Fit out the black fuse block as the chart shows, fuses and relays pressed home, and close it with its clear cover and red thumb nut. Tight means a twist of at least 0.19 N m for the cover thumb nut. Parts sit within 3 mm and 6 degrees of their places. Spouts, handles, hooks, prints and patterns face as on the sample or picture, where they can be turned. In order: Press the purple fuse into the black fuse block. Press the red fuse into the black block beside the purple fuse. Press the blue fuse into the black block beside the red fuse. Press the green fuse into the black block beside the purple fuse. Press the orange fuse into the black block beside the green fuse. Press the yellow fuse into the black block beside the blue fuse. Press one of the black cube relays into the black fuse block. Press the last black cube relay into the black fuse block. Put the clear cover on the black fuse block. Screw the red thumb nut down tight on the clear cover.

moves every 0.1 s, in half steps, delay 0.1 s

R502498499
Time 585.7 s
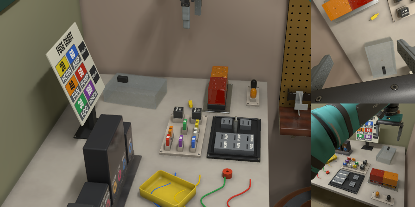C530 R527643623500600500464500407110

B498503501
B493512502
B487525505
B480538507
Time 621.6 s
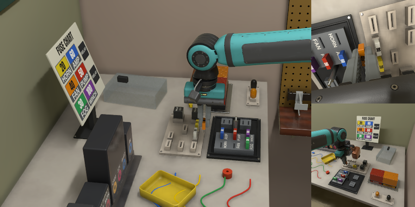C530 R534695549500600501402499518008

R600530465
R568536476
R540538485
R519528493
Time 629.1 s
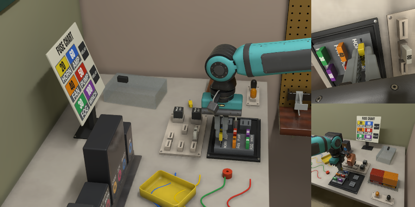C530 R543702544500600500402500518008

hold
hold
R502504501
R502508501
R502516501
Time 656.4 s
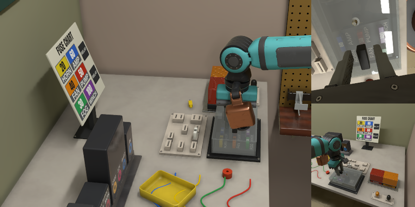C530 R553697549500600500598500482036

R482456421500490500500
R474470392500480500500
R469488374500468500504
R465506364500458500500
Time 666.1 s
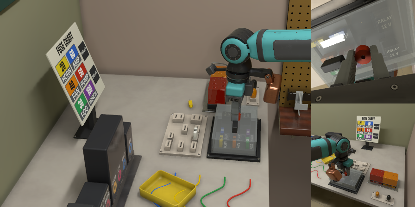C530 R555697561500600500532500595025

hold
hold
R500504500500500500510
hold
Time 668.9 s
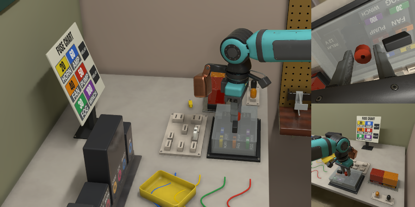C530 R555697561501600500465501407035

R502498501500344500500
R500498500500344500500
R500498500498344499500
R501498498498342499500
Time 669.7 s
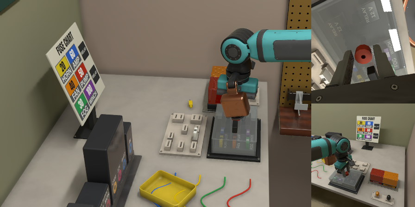C530 R555697561500600500594500467035

R500498500
hold
R502498499500494500500
hold
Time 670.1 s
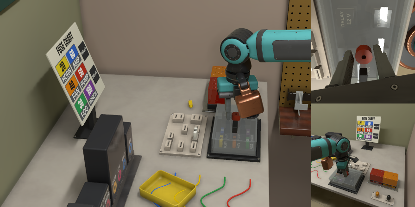C530 R555697561500600500600500506035

hold
hold
R502498499500500500497
hold
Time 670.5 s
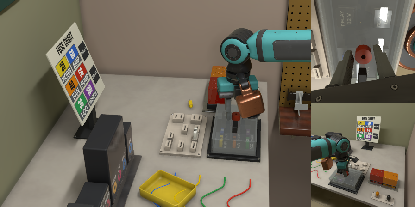C530 R556697561500600500600500507035

R502498499500500500497
hold
R500498500500500500497
hold
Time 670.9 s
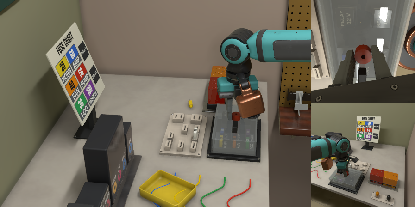C530 R556697561500600500600500507028

R500498500500500500497
hold
R500498500500504500497
R500498500500516500500
R500498500500538500497
R500498500500574500500
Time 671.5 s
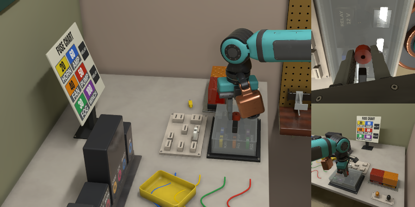C530 R556697561500600500600500506026

R500498500500610500500
R500496500500636500500
R500496500500650500500
R500496500502656501500
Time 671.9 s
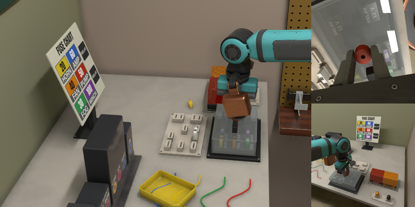C530 R556697561500600500593500463026

R500496500502658501500
R500496500502660501500
R500496500502660501500
R501496498502660501500
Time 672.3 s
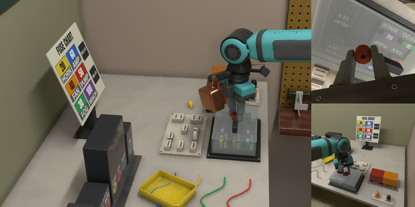C530 R556697561500600500548500412026

R501496498502658501500
R501496498502658501500
R501496498502658501500
R501496498502658501500
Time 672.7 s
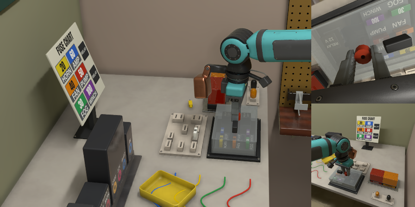C530 R556697561500600500470500405026

R501496498502660501500
R501496498502660501500
R501496498502660501500
R501496498501658498500
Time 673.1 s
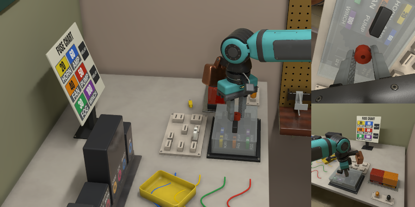C530 R556697561500600500406500465026

R501496498501658498500
R501496498501658498500
R501496498501658498500
R501496498500658500500
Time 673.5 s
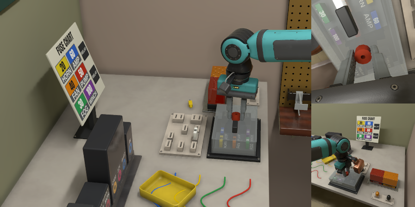C530 R556697561500600500410500543026

R501496498500658500500
R501496498500660500500
R501496498500656500500
R501496498500638500500
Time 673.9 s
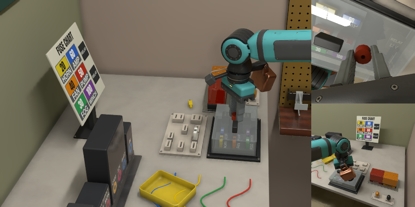C530 R556697561500600500467500595026

R501496498500610500500
R501496498500574500500
hold
hold
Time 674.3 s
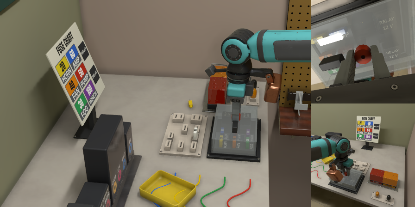C530 R556697561500600500525500597026

hold
hold
hold
R500496500500500500509
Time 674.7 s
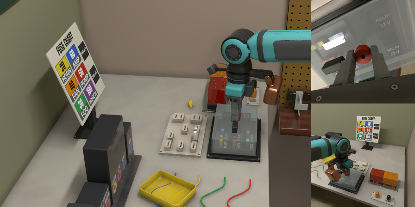C530 R556697561500600500537500593026

hold
hold
hold
R502498499500496500500
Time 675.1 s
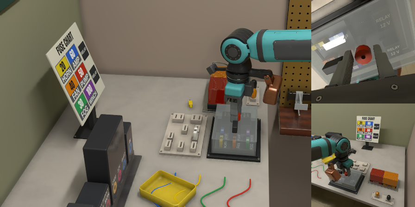C530 R555697561500600500537500593035

R502498499500482500500
R502498499500462500500
R502498499500426500500
R502498499500390500500
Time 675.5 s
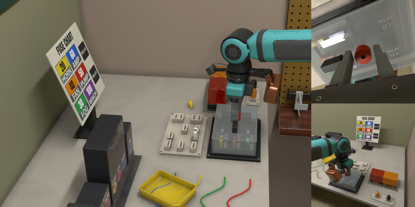C530 R556697561500600500528500596035

R502498499500362500500
R501498498500348500500
R501498498500342500500
R501498498500342500500
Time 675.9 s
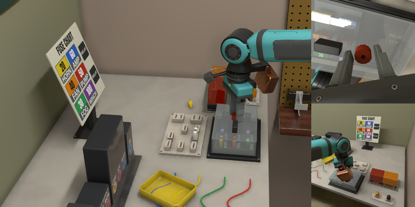C530 R556697561500600500463500593035

R502498499500340500500
R502498499500340500500
R502498499500340500500
R502498501499340502500
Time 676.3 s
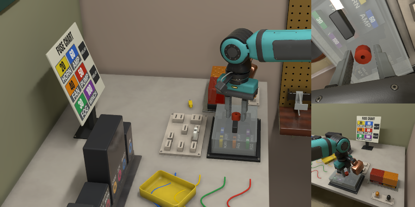C530 R556697561501600500407501537035

R502498501499340502500
R502498501499340502500
R502498499499340502500
R502498499500340500500
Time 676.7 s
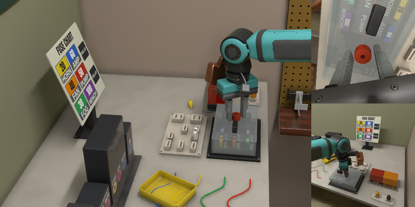C530 R556697561500600500406500467035

R502498499500340500500
R501498498500342500500
R501498498500342500500
R501498498499342502500
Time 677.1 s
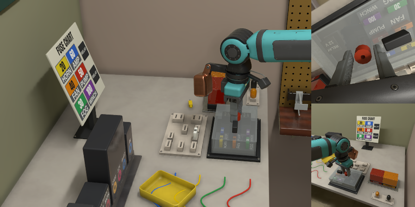C530 R556697561501600500469500405035

R502498501499340502500
R502498501500340500500
R502498501500340500500
R502498499500340500500
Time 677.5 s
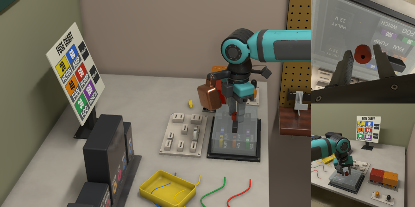C530 R556697561500600500547501412035

R502498499498340499500
R502498499498344499500
R500498500500362500500
R500498500500388500500
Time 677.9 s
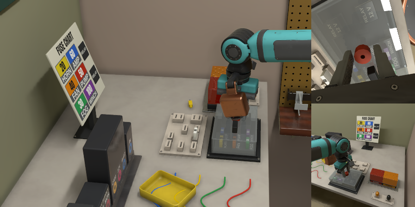C530 R556697561500600500596500473035

R500498500500426500500
hold
R502498499
hold
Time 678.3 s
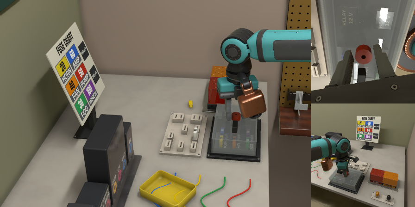C530 R555697561500600500599500513035

hold
hold
R501498498500500500497
hold
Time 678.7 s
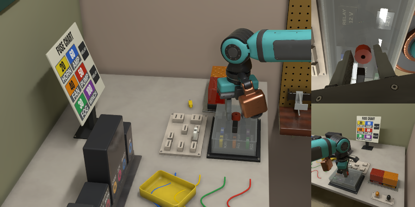C530 R556697561500600500599500514035

R500498500500500500497
R502498501
R502498501500500500497
hold
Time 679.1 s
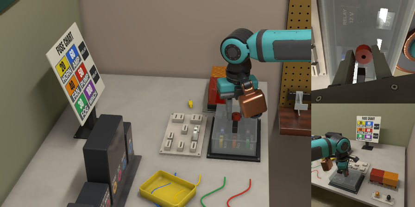C530 R556697561500600500599500514026

R501498498500500500497
hold
R501498498502504501497
R501498498502516501497
R501498498500538500497
R501498498500574500500
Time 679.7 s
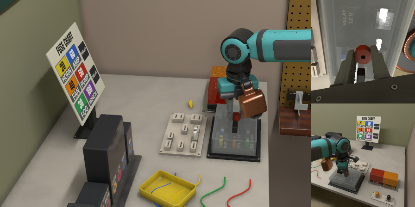C530 R556697561500600500599500513025

R501498498500612500500
R501498498500638500500
R501498498500654500500
R501498498500658500500
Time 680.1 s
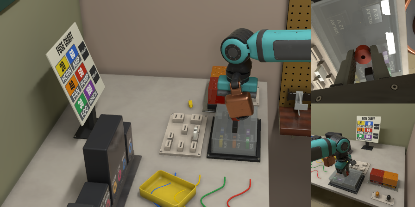C530 R556697561500600500595500469025

R501498498500660500500
R501498498500660500500
R501498498500662500500
R501498498500662500497
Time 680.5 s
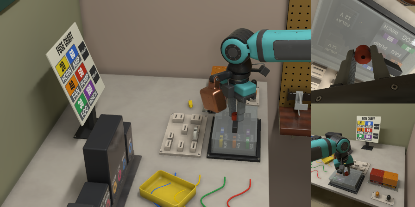C530 R556697561500600500544500410025

R501498498500662500500
R501498498500662500500
R501496498500662500500
R501496498500662500500
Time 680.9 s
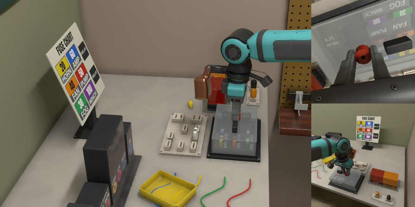C530 R556697561500600500464500407025

R500496500500660500500
R500496500500660500500
R500496500500660500500
R500496500500662500500
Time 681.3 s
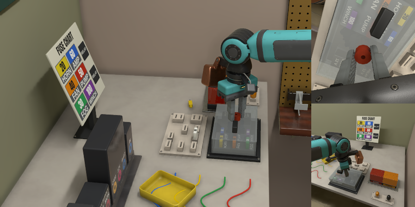C530 R556697561500600500408500462025

R500496500500662500500
R500496500500662500500
R500496500500662500500
R501496498500662500500
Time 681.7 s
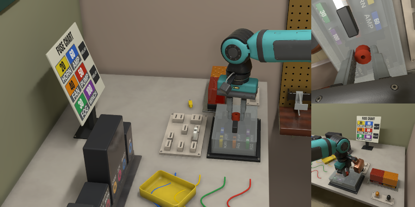C530 R556697561500600500405500531025

R502496499500662500500
R502496499500660500500
R502496499500656500500
R502496499500636500500
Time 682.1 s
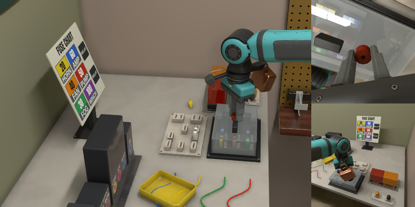C530 R556697561500600500458500591025

R502496499500612500500
R502496499500574500500
hold
hold
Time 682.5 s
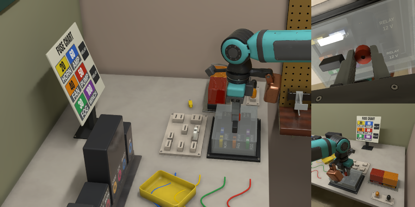C530 R556697561500600500530500595025

hold
hold
hold
R502496499500500500510
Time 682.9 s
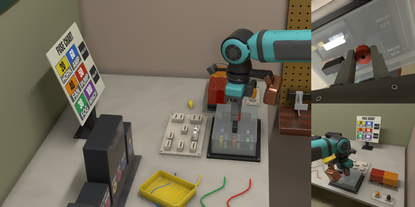C530 R556697561500600500538500593025

hold
hold
hold
R500498500500496500500
R500498500500482500500
